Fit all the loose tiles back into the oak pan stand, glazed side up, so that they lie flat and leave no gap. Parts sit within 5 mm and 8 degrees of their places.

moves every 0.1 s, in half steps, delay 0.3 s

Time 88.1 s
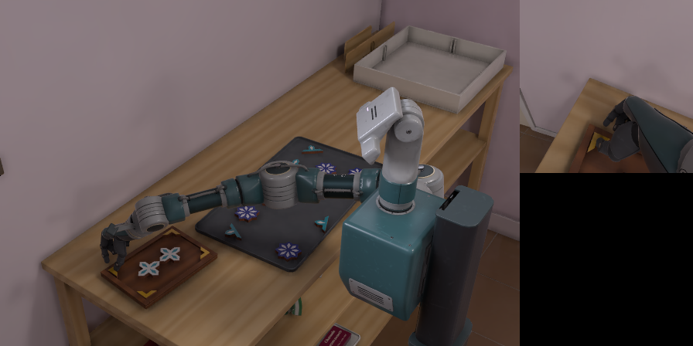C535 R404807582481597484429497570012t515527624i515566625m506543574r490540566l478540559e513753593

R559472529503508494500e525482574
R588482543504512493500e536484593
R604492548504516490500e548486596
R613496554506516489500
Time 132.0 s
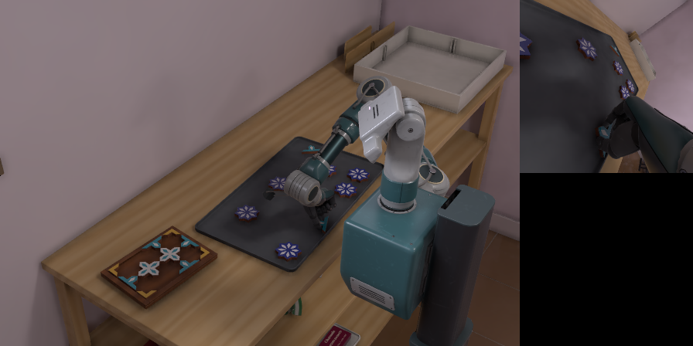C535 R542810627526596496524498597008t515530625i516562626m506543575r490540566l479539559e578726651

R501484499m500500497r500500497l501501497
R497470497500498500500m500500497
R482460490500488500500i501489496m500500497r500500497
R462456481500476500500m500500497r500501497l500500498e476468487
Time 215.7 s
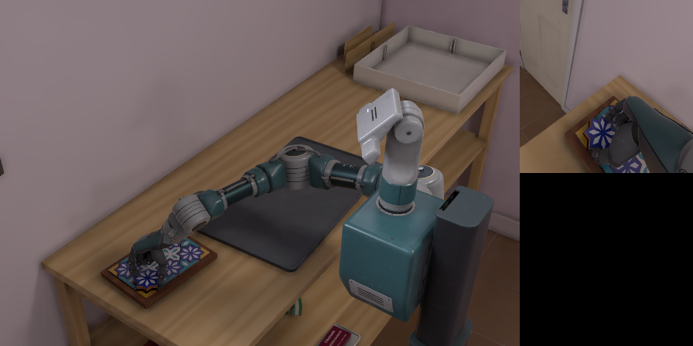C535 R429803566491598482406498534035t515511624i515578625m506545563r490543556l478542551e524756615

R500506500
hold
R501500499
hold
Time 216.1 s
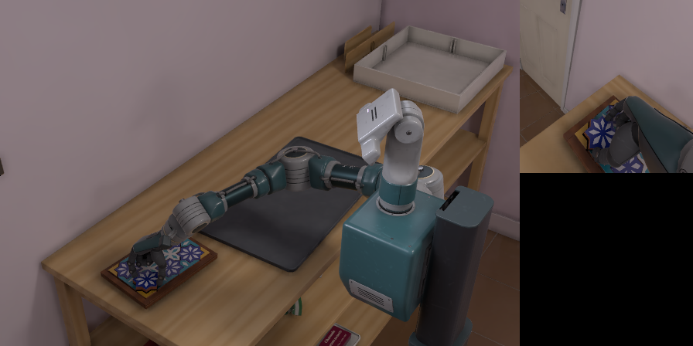C535 R428805566490598481406497535035t515511624i515578625m506545563r490543556l478542551e524757616

hold
Rt501507500i500494500
Rt500501500i500499500
Rt500499500i500501500
Rt500498500i501501500
Rt500498500i500502500
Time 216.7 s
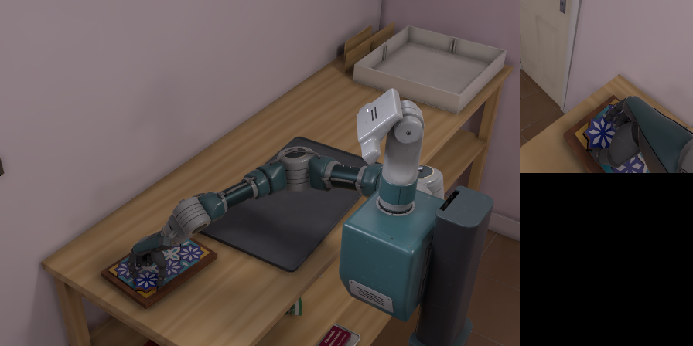C535 R428805566490598482406497535035t515511625i515579625m506545563r490543556l478542551e524757616

Rt500497500i500503500
Rt500494500i500508500m500499504r500500503l500499503
Rt500496500m500498507r500499504
Rt500498500i500505500m500498508r500498507l501498506
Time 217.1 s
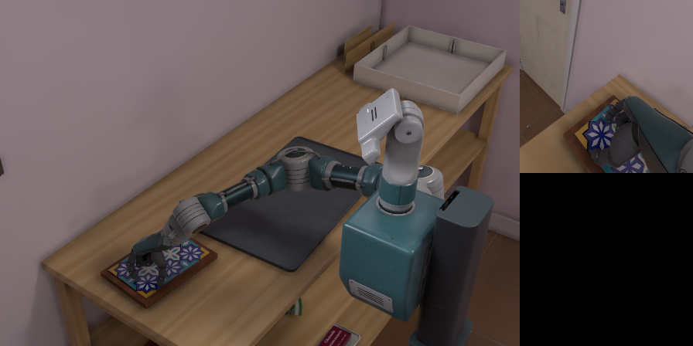C535 R428805566490598482406497535039t515508625i515581625m506545563r490543556l478542551e524757616

Rm500500506l500499503
Rm500501505r500500504
Rr500500502l500500502
Rr500500502
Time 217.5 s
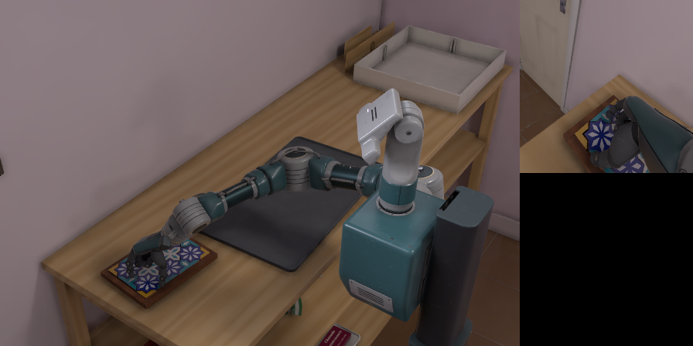C535 R428805566490598482406497535045t515505625i515588625m506542571r490541562l479540556e524757616

hold
Rr500500502l500500502
R501492499r500499501
R501480499
R513460507l501499501
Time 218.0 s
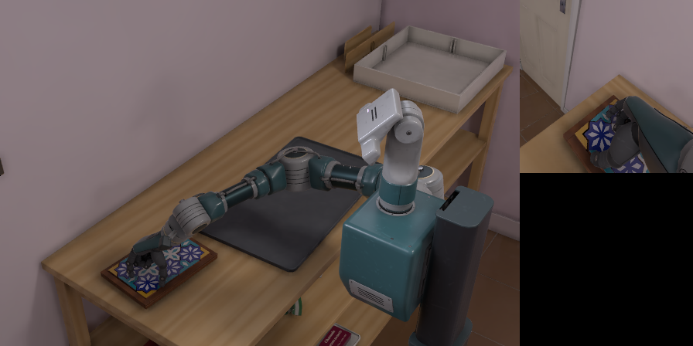C535 R428805566490598482406497535046t515505625i515588625m506544574r490541565l478540558e524757616

R534438523
R561420544e542460562
R586410564e565454582
R603410575e583454589
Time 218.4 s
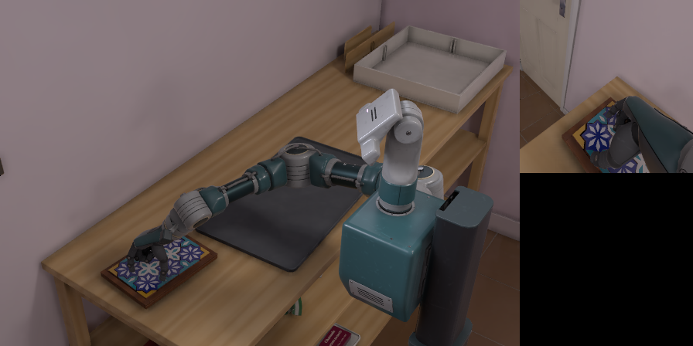C535 R431797568490598482406497535046t515505625i515588625m506544574r490540566l479539560e526754619

R611418581e597462587
R602434574e594468572
R582454557e579478551
R554470537e558488533
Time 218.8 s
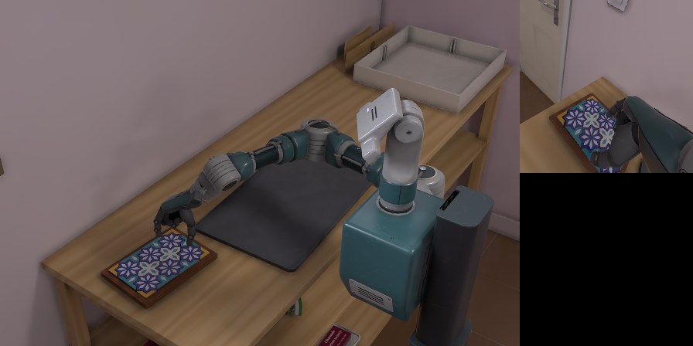C535 R452778584489598482407496535046t515505625i515588625m506544574r490540566l479539560e544744637

R532482521e535492519
R517496509e516498507
R507500501e506502503
hold
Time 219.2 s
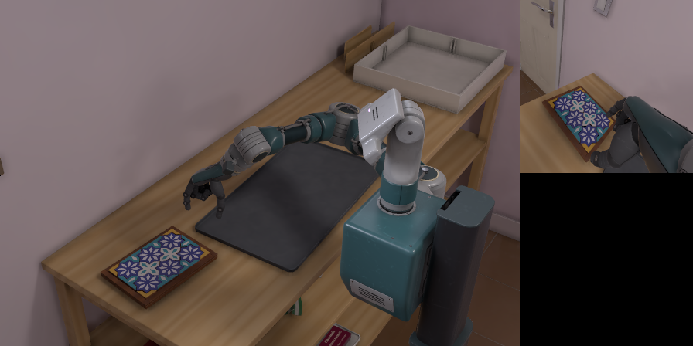C535 R465771593489598481407496535046t515505625i515588625m506544574r490540566l479539560e557741645

hold
hold
hold
hold
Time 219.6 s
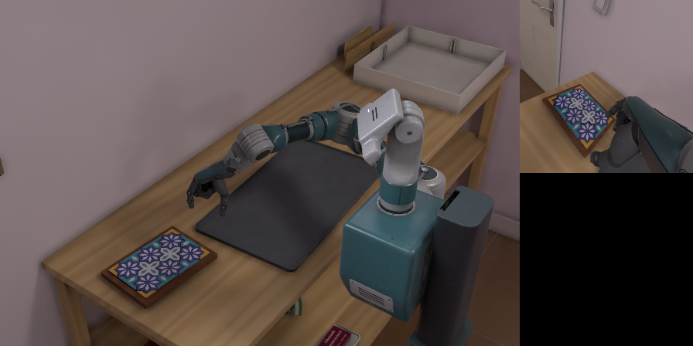C535 R466771594490598481406497535046t515505625i515588625m506544574r490540566l479539560e558741646

hold
hold
hold
hold
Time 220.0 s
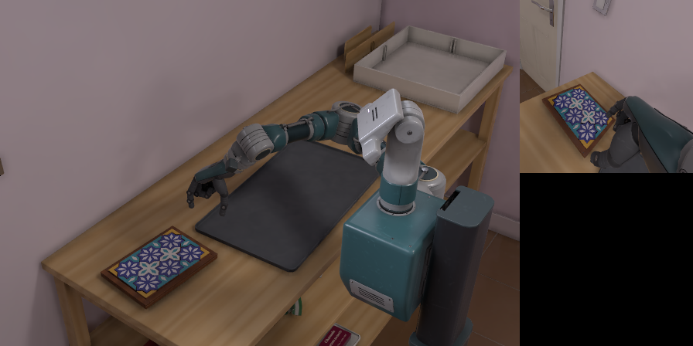C535 R466771594490598481406497535046t515505625i515588625m506544574r490540566l479539560e558741646

hold
hold
hold
hold
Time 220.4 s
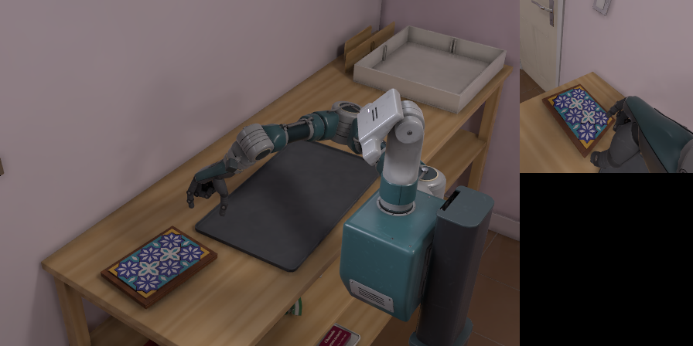C535 R466771594490598481406497535046t515505625i515588625m506544574r490540566l479539560e558741646

done
